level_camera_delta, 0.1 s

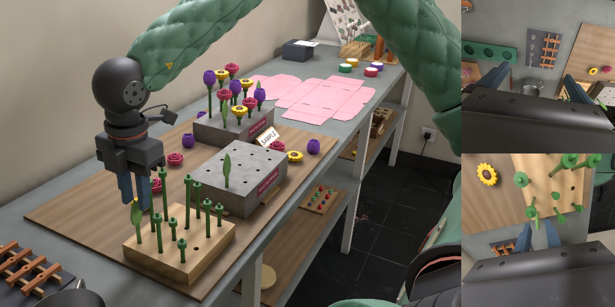R -165 429 633, 0 100 0, 86 0 -52, 28. L -425 285 549, 0 100 0, 58 0 82, 110. Camera 565, 0 47 88, 100 0 0

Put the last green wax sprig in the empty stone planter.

R500517500500500500500 L500500500
